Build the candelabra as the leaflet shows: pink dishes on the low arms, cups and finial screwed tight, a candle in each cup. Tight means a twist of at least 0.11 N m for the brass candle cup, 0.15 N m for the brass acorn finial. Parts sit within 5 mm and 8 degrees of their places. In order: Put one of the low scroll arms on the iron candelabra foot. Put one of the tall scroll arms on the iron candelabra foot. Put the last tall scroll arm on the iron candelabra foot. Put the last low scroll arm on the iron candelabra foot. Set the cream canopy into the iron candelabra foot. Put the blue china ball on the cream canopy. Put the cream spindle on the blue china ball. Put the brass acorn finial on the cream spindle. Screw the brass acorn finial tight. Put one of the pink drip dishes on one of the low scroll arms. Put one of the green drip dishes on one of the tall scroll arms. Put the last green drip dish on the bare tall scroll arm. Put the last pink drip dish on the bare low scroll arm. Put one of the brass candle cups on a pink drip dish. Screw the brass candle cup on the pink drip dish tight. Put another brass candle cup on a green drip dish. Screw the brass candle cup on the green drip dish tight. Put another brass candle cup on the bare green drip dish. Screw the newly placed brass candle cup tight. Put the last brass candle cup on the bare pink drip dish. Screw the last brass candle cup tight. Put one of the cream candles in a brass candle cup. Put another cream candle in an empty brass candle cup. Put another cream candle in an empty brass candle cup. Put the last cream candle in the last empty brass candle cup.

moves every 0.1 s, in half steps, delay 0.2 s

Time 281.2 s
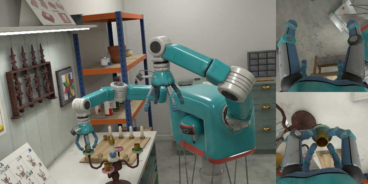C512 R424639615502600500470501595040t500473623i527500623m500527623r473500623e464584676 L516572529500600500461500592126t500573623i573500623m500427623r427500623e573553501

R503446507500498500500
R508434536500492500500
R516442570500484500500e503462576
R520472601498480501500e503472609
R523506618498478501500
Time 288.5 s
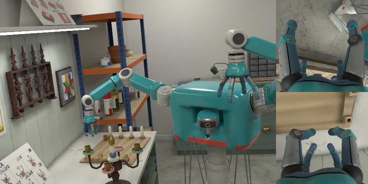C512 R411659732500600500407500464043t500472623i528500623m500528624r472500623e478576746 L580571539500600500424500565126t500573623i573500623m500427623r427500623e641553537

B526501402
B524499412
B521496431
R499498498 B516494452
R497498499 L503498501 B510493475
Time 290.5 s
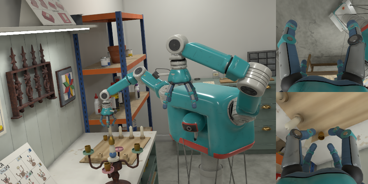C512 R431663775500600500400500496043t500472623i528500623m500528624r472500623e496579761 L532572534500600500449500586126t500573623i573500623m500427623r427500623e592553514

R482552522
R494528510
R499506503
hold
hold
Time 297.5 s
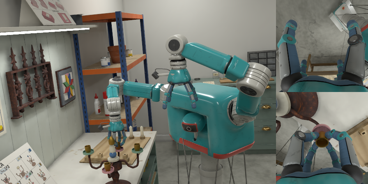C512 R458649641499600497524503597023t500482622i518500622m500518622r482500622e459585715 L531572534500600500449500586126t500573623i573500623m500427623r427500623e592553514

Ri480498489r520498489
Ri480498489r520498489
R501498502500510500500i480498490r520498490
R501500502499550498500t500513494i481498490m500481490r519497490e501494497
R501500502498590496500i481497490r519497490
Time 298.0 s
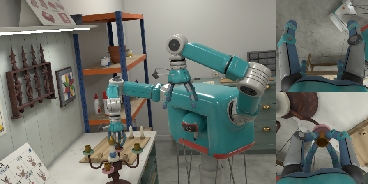C512 R458649641499600497524503597023t500482622i518500622m500518622r482500622e459585715 L531572534500600500449500586126t500573623i573500623m500427623r427500623e592553514

R503500501498606496500t500512494i481497490r519497490
R503500501500608496500i481497490r519497490
R501500502500608496500i481497490r519497490e501492497
R501500502501608497500i481497490m500482491r518497490
R501500502501610497500i481497490r519497490
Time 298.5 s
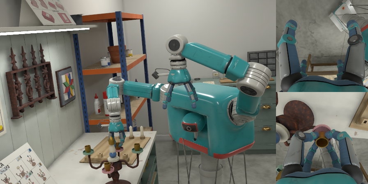C512 R458649641500600497589502546023t500482622i518500622m500518622r482500622e459583715 L531572534500600500449500586126t500573623i573500623m500427623r427500623e592553514

R501500502498610496500i482497490r518497490
R501500502498608496500i482497491r518497491e502492499
R503500501498608496500i482497491r518497491
R502498499500610496500i482497491r518497491
R501500502500610496500i482497491r518497491
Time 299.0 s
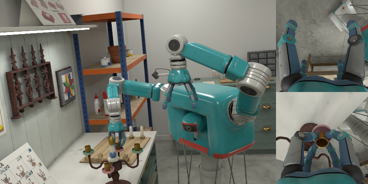C512 R458649641500600497590499457023t500482622i518500622m500518622r482500622e459582715 L531572534500600500449500586126t500573623i573500623m500427623r427500623e592553514

R501500502501608497500i482497490r518497490e501492497
R503500501499608498500i482497490r518497490
R502500499498608496500i482497490r518497490
R500500500498610496500i482497491r518497491e501494497
R500500500498610496500i482497491r518497491
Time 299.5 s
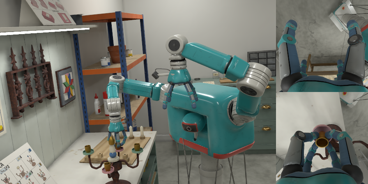C512 R458649641499600497511497401023t500482622i518500622m500518622r482500622e460580714 L531572534500600500449500586126t500573623i573500623m500427623r427500623e592553514

R502498499498608496500i482497491r518497491
R503500501500608496500i482497491r518497491e501492497
R503500501500608496500i482497491r518497491
R500500500498610496500i482497491r518497491
R500500500498610496500i482497490r519497490
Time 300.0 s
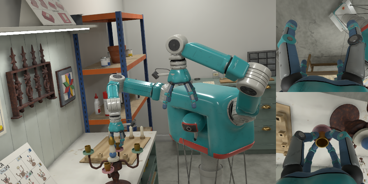C512 R458649641499600497421498439023t500482622i518500622m500518622r482500622e460579714 L531572534500600500449500586126t500573623i573500623m500427623r427500623e592553514

R500500500498608496500i482497490r519497490e502490495
R502500499498608496500i482497490r518497490
R503500501498610496500i482497490r519497490
R501500502500610496500t500509496i487498494m500487494r513498494
R500500500500608496500t500503499i496499499m500496499r504499499
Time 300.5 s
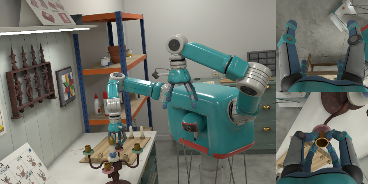C512 R458649641499600497406501535023t500482622i518500622m500518622r482500622e460577714 L531572534500600500449500586126t500573623i573500623m500427623r427500623e592553514

R502500499501598497500t500499500i501500500m500501500r499500500e501490493
R503500501499558498500t500498500i502500500m500502500r498500500
R501500502500508500500t500496500i503500500m500503500r497500500
R501500502501452502500t500495500i504500500m500505500r495500500
R500498500500410504500t500493500i506500500m500506500r494500500
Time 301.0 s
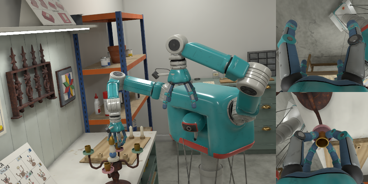C512 R459649641500600497466503594026t500480622i520500622m500520623r480500623e461575713 L531572534500600500449500586126t500573623i573500623m500427623r427500623e592553514

R502496499500394504500t500496501i505500501
R503496501502390504500t500497501e498506501
R501496502502388504500r498500501
R500496500499388503500m500501500
R501498502499390503500e500504500
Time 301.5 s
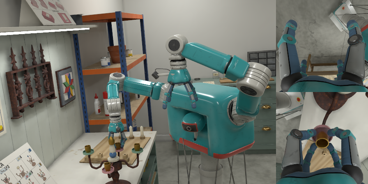C512 R459649641499600497411500545039t500473623i526500623m500526623r474500623e460577713 L531572534500600500449500586126t500573623i573500623m500427623r427500623e592553514

R501498502500390504500
R502496499502388504500
R502498499502388504500
R501498502500390504500i501500500e500502500
R501498502500390504500
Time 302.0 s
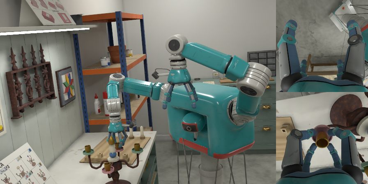C512 R458649641500600497422498437040t500473623i527500623m500527623r473500624e460579714 L531572534500600500449500586126t500573623i573500623m500427623r427500623e592553514

R503496501502388504500
R503498501502388504500
R500498500500390504500
R501498502500390504500e500504500
R501496502502388504500
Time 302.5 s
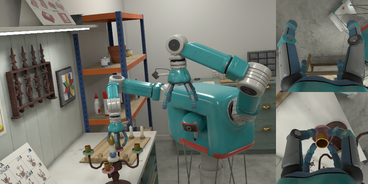C512 R458649641499600497505497400040t500473623i527500623m500527623r473500624e460581714 L531572534500600500449500586126t500573623i573500623m500427623r427500623e592553514

R502496499502388504500
R502498499502390504500
R501498502500390504500e500502500
R501498502500388504500
R503496501502388504500
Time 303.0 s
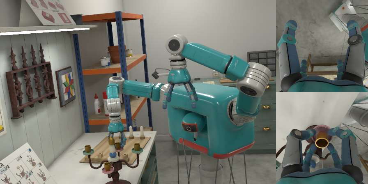C512 R458649641500600498588499453040t500473623i527500623m500527623r473500624e459583715 L531572534500600500449500586126t500573623i573500623m500427623r427500623e592553514

R503498501502388504500
R500498500500390504500e500502500
R501498502500390504500
R501496502502388504500t500505500i495500500m500495500r506500500
R501498502502388504500t500510500i490500500m500491500r509500499
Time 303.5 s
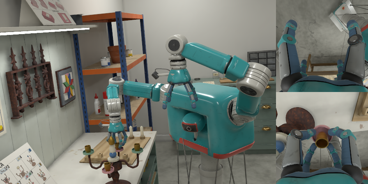C512 R458649641499600497579503561040t500473623i527500623m500527623r473500624e459584715 L531572534500600500449500586126t500573623i573500623m500427623r427500623e592553514

R503498501501400502500t500505498i493500498m500494498r508500497e500502500
R503498501501440502500t500503500i497500500m500497500r504500500
Ri495500500m500496500r504500500
Rt500498501i501500501m500497501r498500501
Rm500496500
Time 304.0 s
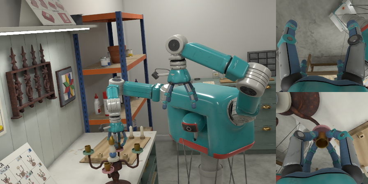C512 R458650641499600497512503599028t500479623i521500623m500521622r480500623e459585715 L531572534500600500449500586126t500573623i573500623m500427623r427500623e592553514

R500496500499510498500t500504499i495500498m500496498r506500498
R502496499499550498500t500511496i486500494m500488494r515500494
R502498499499590498500t500516493i479500489m500481490r522500489
R502498499498608496500i479500489m500480489r521500489
R501498502498610496500e502492499
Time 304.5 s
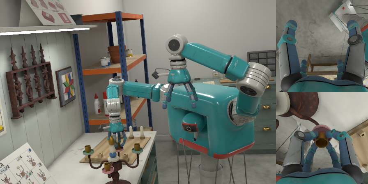C512 R458649641500600497528503596024t500480623i519500623m500518623r481500623e459585715 L531572534500600500449500586126t500573623i573500623m500427623r427500623e592553514

R501496502498612496500
R502496499501612497500
R503498501500610496500
R501496502498610496500e502490499
R501496502498612496500
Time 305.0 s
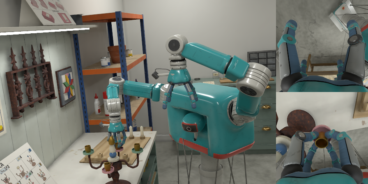C512 R458650641500600497597501526023t500481623i518500622m500517622r482500623e459583715 L531572534500600500449500586126t500573623i573500623m500427623r427500623e592553514

R501496502501612497500
R501498502500612496500
R501496502498610496500e502492499
R503496501499610498500
R503496501501612497500
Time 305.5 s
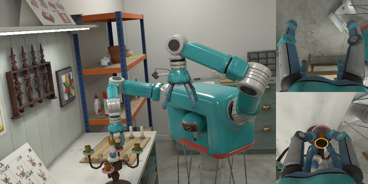C512 R458650641500600497563498423023t500481623i518500622m500517622r482500623e459582715 L531572534500600500449500586126t500573623i573500623m500427623r427500623e592553514

R501496502498612496500e502494499
R502498504498612496500
R504496503498612496500
R504496503498610496500i480501490r521501489e503490501
R502496504498610496500
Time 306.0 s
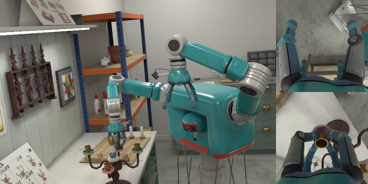C512 R458650641499600497475497403023t500481623i518500622m500518622r482500623e460580714 L531572534500600500449500586126t500573623i573500623m500427623r427500623e592553514

R503496501500612496500i480501489r521501488
R503496501500612496500i480501489m500481490r521501489
R503496501498610496500i480501489r521501489e502492499
R501498502498610496500i480501489r521501489
R501498502499612498500i480502489r521502489
